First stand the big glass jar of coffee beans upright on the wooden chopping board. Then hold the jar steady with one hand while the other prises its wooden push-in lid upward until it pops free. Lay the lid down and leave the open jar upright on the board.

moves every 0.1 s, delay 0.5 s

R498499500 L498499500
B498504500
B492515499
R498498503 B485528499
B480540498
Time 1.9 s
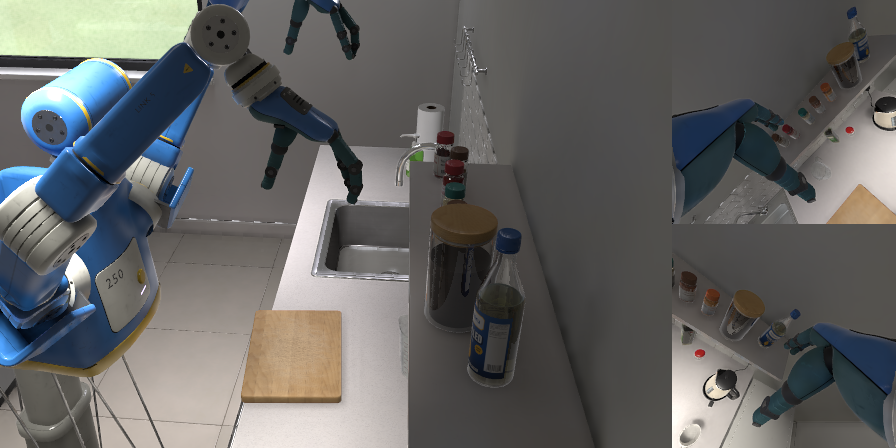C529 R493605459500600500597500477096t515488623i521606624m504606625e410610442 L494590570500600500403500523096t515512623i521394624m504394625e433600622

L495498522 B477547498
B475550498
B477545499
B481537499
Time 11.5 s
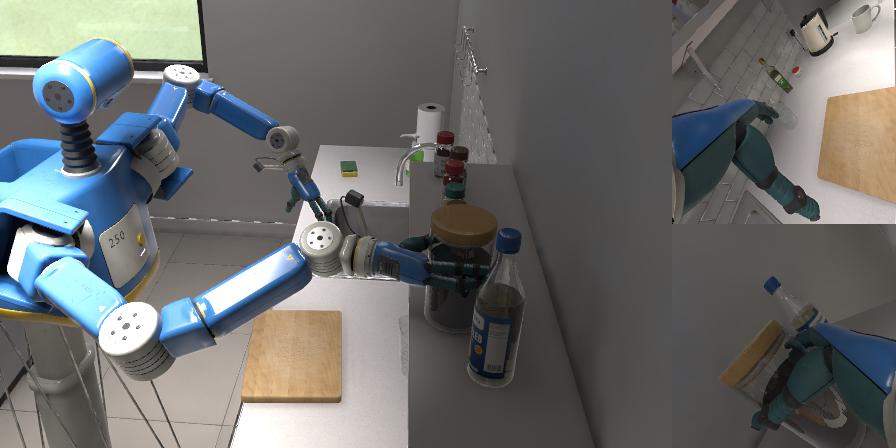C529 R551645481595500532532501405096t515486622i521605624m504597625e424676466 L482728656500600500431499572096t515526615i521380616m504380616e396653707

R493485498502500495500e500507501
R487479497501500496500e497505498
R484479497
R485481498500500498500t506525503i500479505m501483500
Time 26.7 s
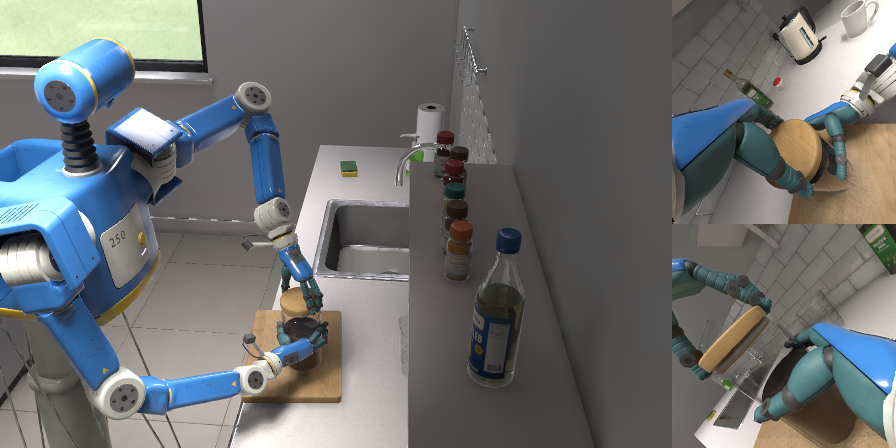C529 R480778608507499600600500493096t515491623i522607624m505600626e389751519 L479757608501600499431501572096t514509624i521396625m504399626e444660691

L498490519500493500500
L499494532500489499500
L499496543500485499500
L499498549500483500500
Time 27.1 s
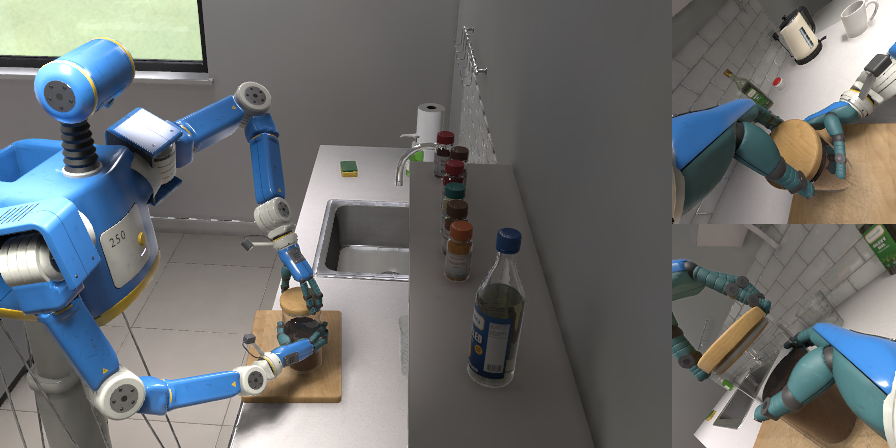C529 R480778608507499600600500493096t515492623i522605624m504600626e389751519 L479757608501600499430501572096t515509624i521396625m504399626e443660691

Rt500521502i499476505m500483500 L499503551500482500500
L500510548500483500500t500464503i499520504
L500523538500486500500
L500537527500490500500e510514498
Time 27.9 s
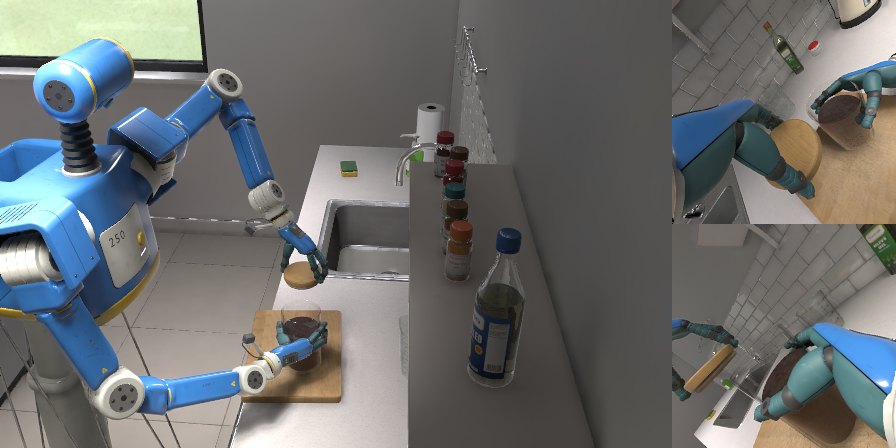C529 R479778609507499600600500493096t515492623i521606624m504600626e389751519 L480759640501600499408502540096t515509624i521396625m504399626e423656703

L497547499
L498540499500500499500
L499529499e507526493
L499520499e506517494
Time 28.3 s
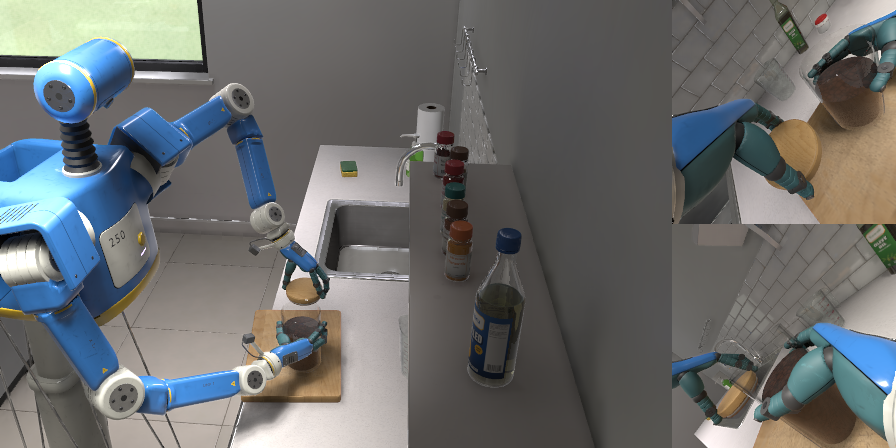C529 R479778609507499600600500493096t515492623i521606624m504600626e388750520 L480780644501600500407501536096t514509624i521396625m504399626e432668700

L499511499
L498505499
Rt500520502i499474505m500483500 L498501500
L498501500
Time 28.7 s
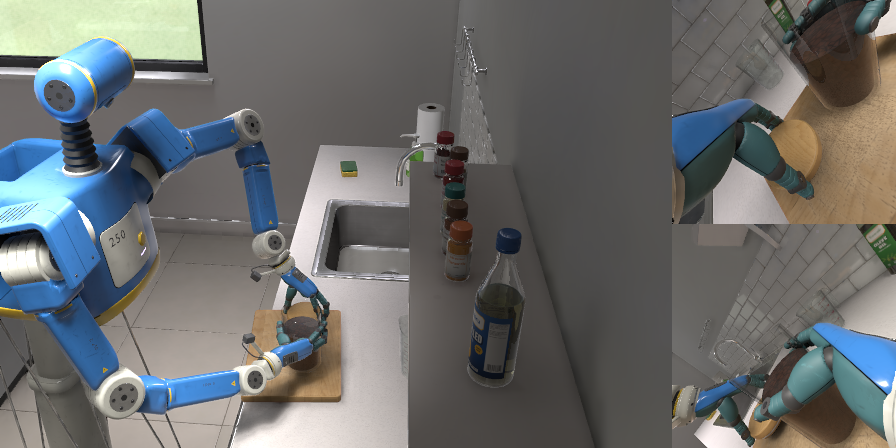C529 R479778609507499600600500493096t515492623i521606624m504600626e388751520 L480798644501600500407501536096t514509624i521396625m504399626e437682696

hold
hold
Rt500510502i499488504m500491501 Lt501482503i500510503m501505500
R499498499t500501500i500500501m500500501 L498499499t501500500i500499500m501500500
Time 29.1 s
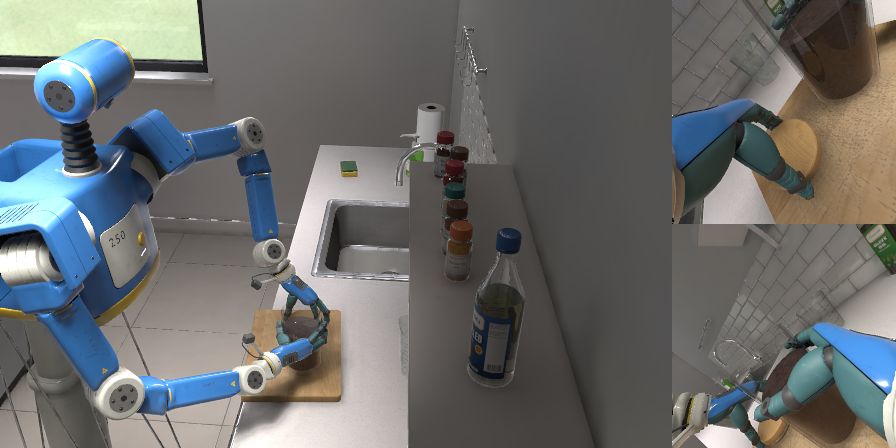C529 R479778609507499600600500493096t515492623i521606624m504600626e388751519 L480802644502600499407502536096t514509624i520396624m504399626e437685696

R499498498t500498500i500501499m500502500 Lt500502499i500498499m500498500
R499498497t500498500i500501499m500505500 L499497499t500503499m500497500
R498498493t501493498i500508494m500511496 L499492500
R497497487t501486492i500522481m500517490 L498487500
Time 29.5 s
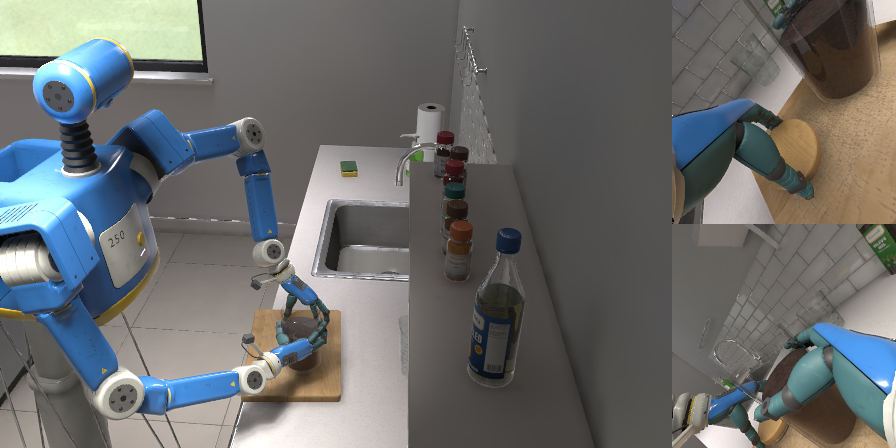C529 R479778609507499600600500493096t515491623i521607624m504600626e388751519 L480802644502600499407502535096t514509624i520396625m504399626e437685696

R497496477t505475479i500521481m500524483 L498478499t500499501i500497499
R496496468t502482485i500513489m500518487 L498470499t500498501
R496495462t498493492i500503498m500511492 L499464503t500497501i500496498
R496494460t497501500m500504497 L499463506
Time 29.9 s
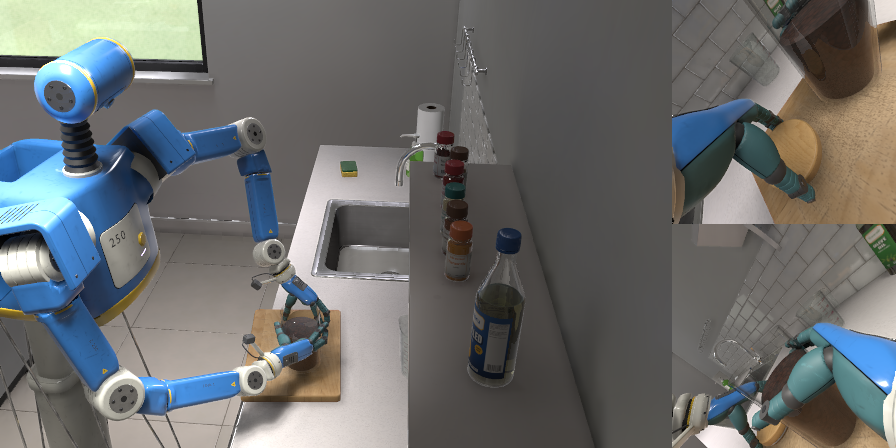C529 R479778608507499600600500493096t514483621i521611622m504606625e388751518 L480801644502600500407502536096t514514622i520396625m504396626e437684696

R496494465i500499501 L498470507i500498499
R496495470 L498478506
R497497479 L499485504
R498498487 L500491502
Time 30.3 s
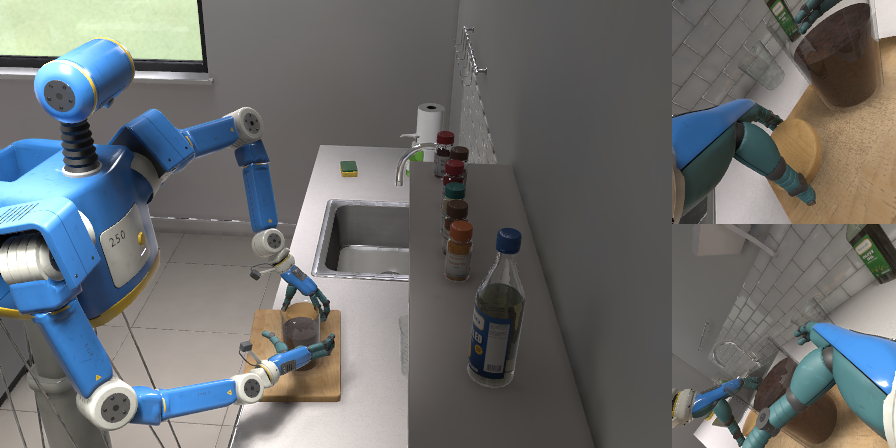C529 R479777596507500600600500493096t517463606i521631606m504629610e386750508 L480790645502600500407502536096t514513623i520394624m504396626e434675699

R499498494 L500495501i500496498
Lt500498500
hold
hold
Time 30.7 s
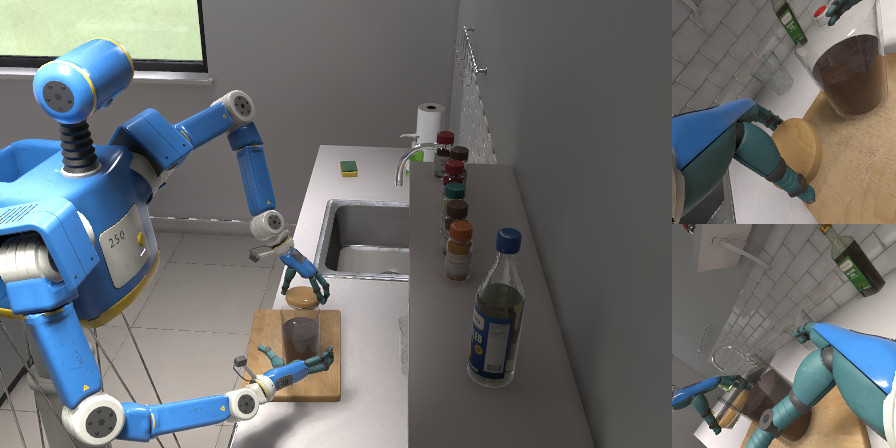C529 R477775583507500600600500493096t515464606i521630607m504630608e384748498 L479780647502600500407502536096t514513623i520395624m504396626e430667701

hold
hold
hold
hold
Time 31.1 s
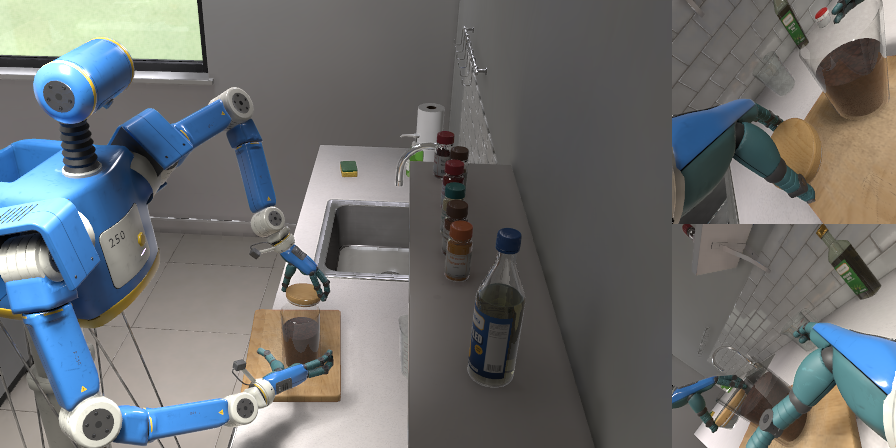C529 R477775582507499600600500493096t515464606i521630607m504630608e384748497 L480780648501600500407501536096t514512623i520394624m504396626e429667701

Lt500499500
Lt500498500
Lt501498500
Lt501497501i501496498
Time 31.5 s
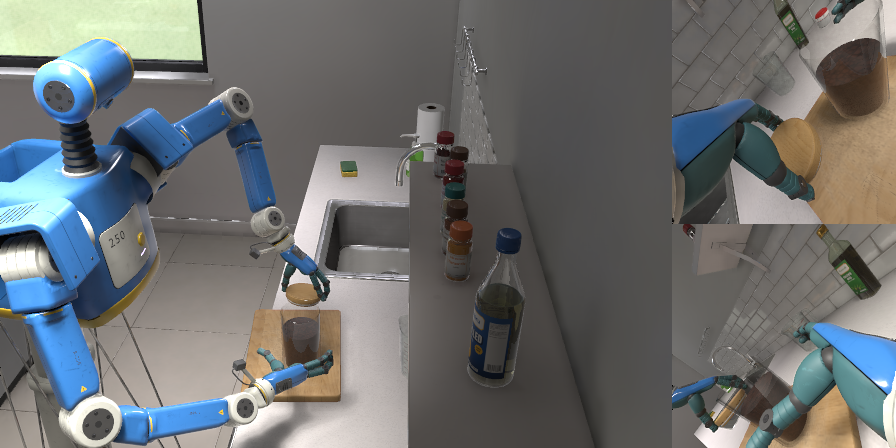C529 R477775582507499600600500493096t515464606i521630607m504630608e384748497 L480780648501600500407501536096t514511623i520394624m504396626e429667701

Lt501497501
Lt500496501
Lt500497501i500496498
hold
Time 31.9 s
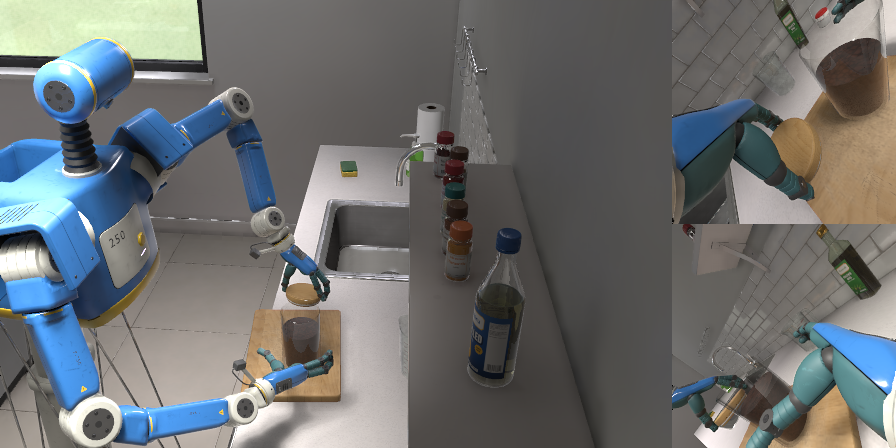C529 R477775582507499600600500493096t515464606i521630607m504630608e384748497 L480780648501600500407501536096t515510623i520394624m504396626e429667701

Lt500498500
hold
Li500497498
Li500498498
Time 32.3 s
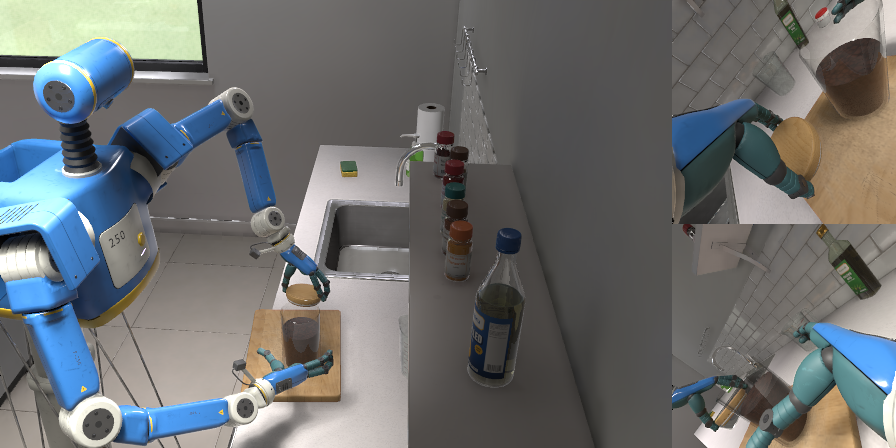C529 R477775582507499600600500493096t515464606i521630607m504630608e384748497 L480780648501600500407501536096t515508623i521393624m504396626e429667701

hold
hold
hold
Lt499498501i499498499
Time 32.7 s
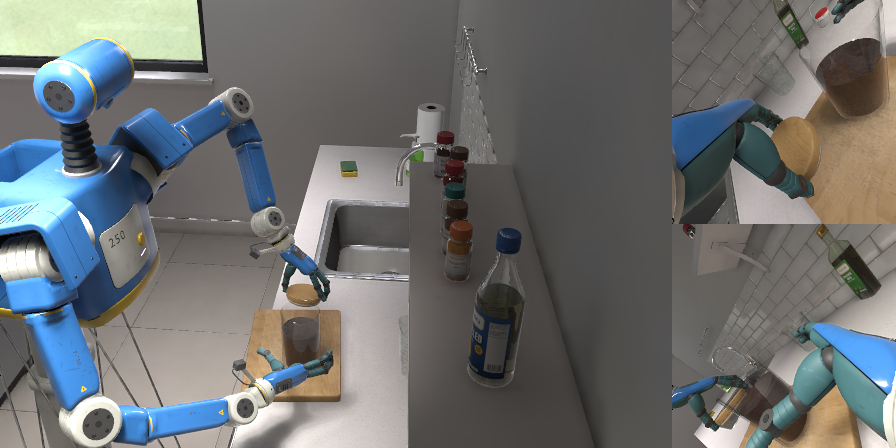C529 R477775582507499600600500493096t515464606i521630607m504630608e384748497 L480780648501600500407501536096t515508623i521393623m504396626e429667701

hold
hold
hold
hold
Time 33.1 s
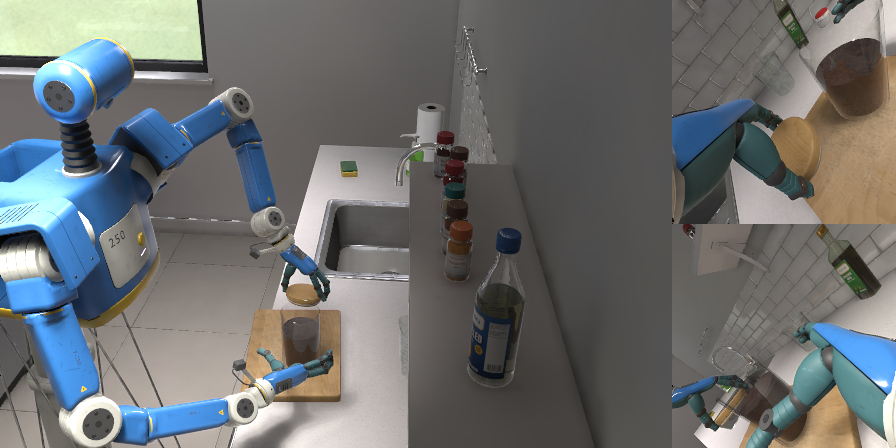C529 R477775582507499600600500493096t515464606i521630607m504630608e384748497 L480780648501600500407501536096t515509623i520393624m504396626e429667701

Li501499499
L499500499t501494502i502500500m500504499
L499504499t501496502i501501501m500504500e507503496
L499511498t501496501m500505500e508507497
